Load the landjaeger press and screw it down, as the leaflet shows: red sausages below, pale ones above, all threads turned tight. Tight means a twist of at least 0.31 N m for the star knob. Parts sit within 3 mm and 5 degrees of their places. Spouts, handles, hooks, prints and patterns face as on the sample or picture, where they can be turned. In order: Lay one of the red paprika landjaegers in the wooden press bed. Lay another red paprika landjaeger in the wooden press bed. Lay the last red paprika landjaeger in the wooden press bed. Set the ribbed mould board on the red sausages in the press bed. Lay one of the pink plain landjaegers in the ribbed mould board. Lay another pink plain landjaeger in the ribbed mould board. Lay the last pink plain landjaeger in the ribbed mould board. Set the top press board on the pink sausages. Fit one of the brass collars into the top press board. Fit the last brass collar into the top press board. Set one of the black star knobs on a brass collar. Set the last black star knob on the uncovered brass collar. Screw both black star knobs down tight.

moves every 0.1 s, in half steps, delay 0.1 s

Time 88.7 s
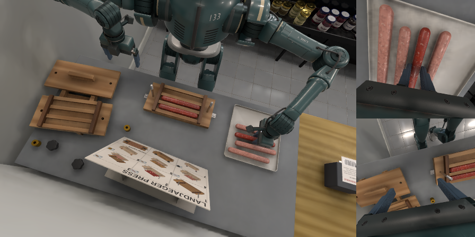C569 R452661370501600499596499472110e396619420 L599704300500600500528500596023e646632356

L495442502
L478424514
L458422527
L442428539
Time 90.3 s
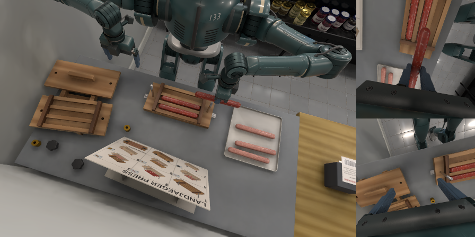C569 R452661370501600500596499472110e396619420 L546667335501600500528500596023e621611338

L413498556
L411502555e399476480
L417510553e400480487
L433538543
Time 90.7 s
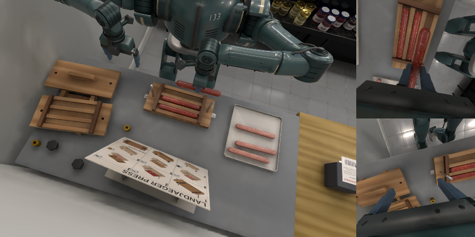C569 R452661370500600499596499472110e396619420 L527667347501600500528500596023e599606332

L453570529
L476590513
L494596504499502502500
L502584501
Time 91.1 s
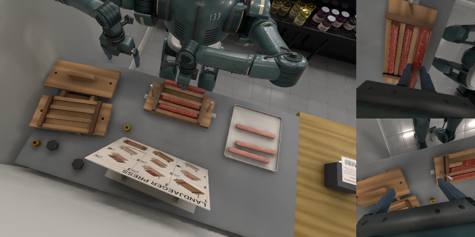C569 R452661370501600500596499472110e396619420 L515680354501600500528499596023e584611328

L502566501
L500550500
L501536498e495514497
L501518498
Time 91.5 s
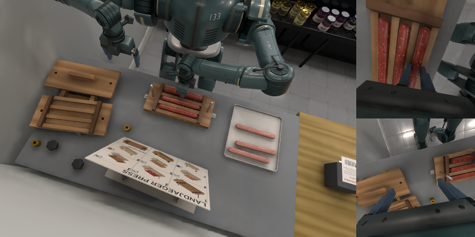C569 R452661370501600499596499472110e396619420 L515696354500600500529500596023e582619326

L500504500
hold
hold
L500500500500500500507
hold
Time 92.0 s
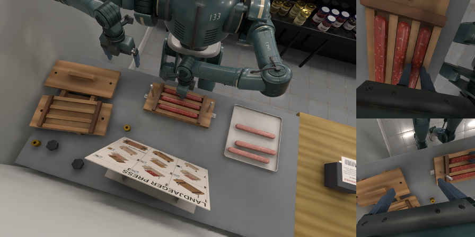C569 R452661370501600499596499472110e396619420 L515699354500600500529500596023e581620326

hold
hold
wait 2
R487502489500510500468 L503470499500498500500
R472504475500520500500 L506440496500494500500
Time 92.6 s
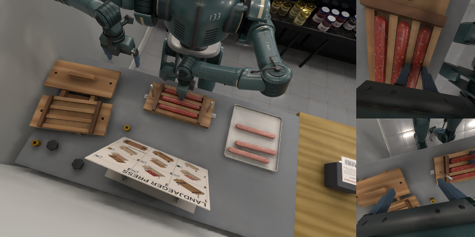C569 R452661370501600499596499471110e396619420 L516698354500600500529500596030e581620326

R463504467500528500500 L522430486500482500500
R458504462500534500500 L537436478500470500500
R455504459500536500500 L544448472500464500500
R454506458500536500500 L546460473501464498500
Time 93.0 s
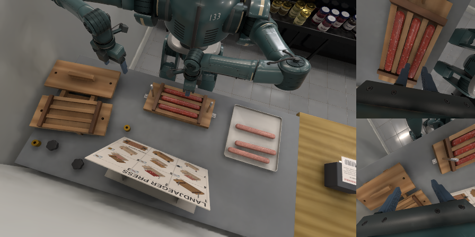C569 R443662362501600499587499450078e396620421 L521683351500600500512500599030e590613328

R452506457500536500500 L546466473500462500500
R454504458500536500500 L547468471500462500500
R455504459500536500500 L547468471500462500500e558482521
R454506458500536500500 L547468471500462500500e555482524
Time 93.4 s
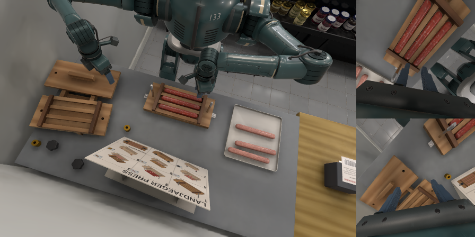C569 R433663353501600500569499428078e396621419 L532676345500600500483500599030e603609331

R453506460499536502500 L547472471501464498500
R454506458499536502500 L550476471501464498500
R454504458500536500500e506488478 L550478469500462500500
R454504458500536500500 L550482469500462500500
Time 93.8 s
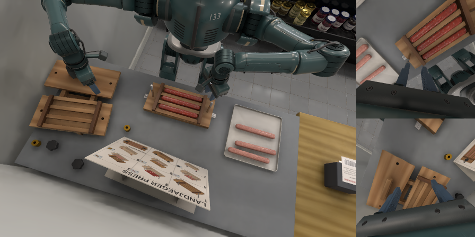C569 R423664344500600500547500411078e397620415 L543670338500600500456500590030e616607337

R454504458500536500500 L553484468498462499500
R453506460500536500500 L553484468500462500500
R455506459499536502500 L553486468500464500500
R455506459499536502500 L553486468501462498500
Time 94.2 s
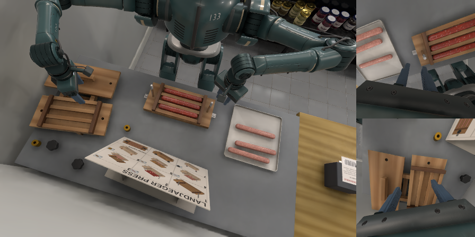C569 R412665334501600500520500402078e398618409 L554666331499600500432499573030e627608343

R455504460500534500500 L551486467501462498500e534500527
R456504461500532500500 L550484469498464499500
R466504468500526500500 L550484469498464499500
R477504478499518502500 L550486471500466500500
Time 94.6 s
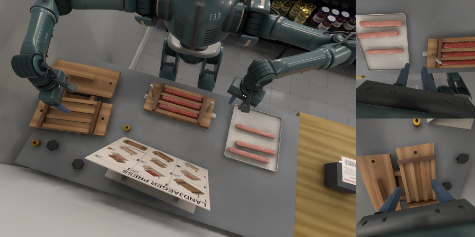C569 R402667326501600500494500400078e400617402 L566662324500600500414500551030e636609350

R487502489499510502500 L540490477500472500500
L528492483500480500500
L513496491501490498500
L504498497
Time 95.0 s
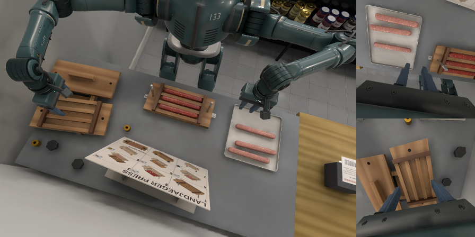C569 R400667324500600500488500401078e401617399 L574660319499600500406499533030e640611354

L500500500498500499500
R500498500
L500500500500500500500
hold
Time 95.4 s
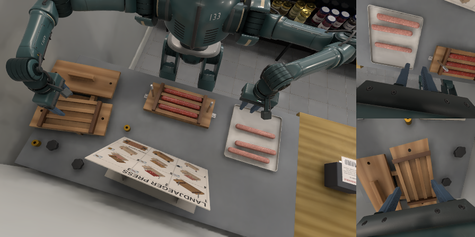C569 R400667324500600500488500401078e401617399 L574660319500600500406500533030e641611354

hold
hold
R488524503
R473550505
R463568507
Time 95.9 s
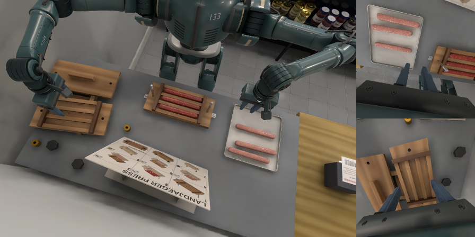C569 R399669324500600500488500401078e401618400 L574660319500600500406500533030e640611354

R463574507
R472568507
R480558504e499510497
R488550501500502500500e501508494
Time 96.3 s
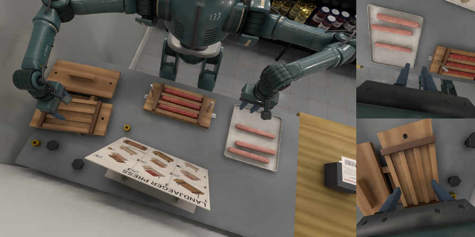C569 R392684325500600500488500401078e400624400 L574660319500600500406500533030e640611354

R496546500
R497544501
R499538502
R500522500
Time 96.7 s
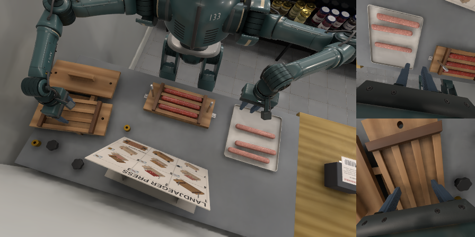C569 R390695326500600500487500401078e400626399 L574660319500600500406500533030e640611354

hold
hold
hold
R500500500
R500500500500500500460
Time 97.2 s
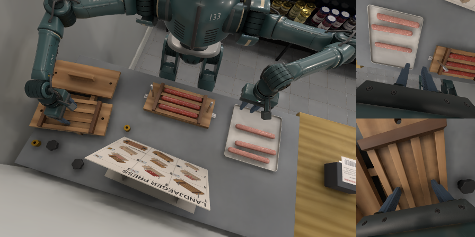C569 R390698326500600500488500401078e400627399 L574660319500600500406500533030e640611354

R500500500500500500460
R500500500500500500460
R500500500500500500460
R500500500500500500490
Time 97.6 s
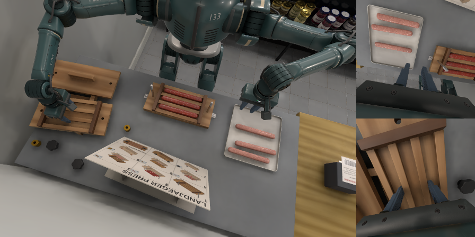C569 R390698326500600500488500401062e400627399 L574660319500600500406500533030e640611354

R500500500500500500490
R500500500500500500490
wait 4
R502472501
R506444501
R532426502
R561426507500502500500
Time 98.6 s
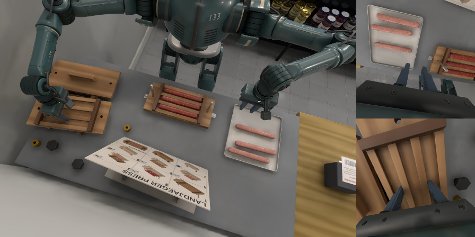C569 R391690326500600500487500401062e400626400 L574660319500600500406500533030e640611354

R581442512
R593458514500504500500
R600466514e503478504
R602466514501504498500
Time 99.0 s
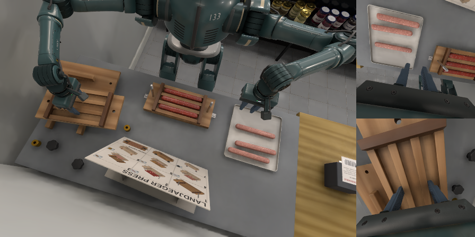C569 R410679328500600500485500401062e399622403 L574660319500600500406500533030e640611354

R600466514
R600468514500504500500
R600468514500504500500
R600468513
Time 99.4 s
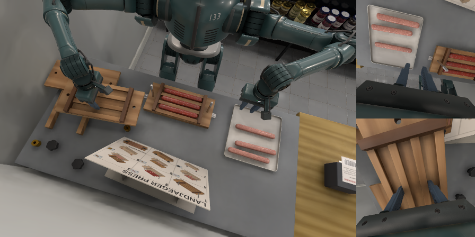C569 R435671332500600500481500402062e401616400 L574660319500600500406500533030e640611354

R600470513501502498500e523468467
R600476514500504500500
R601484515500504500500
R602490514500504500500
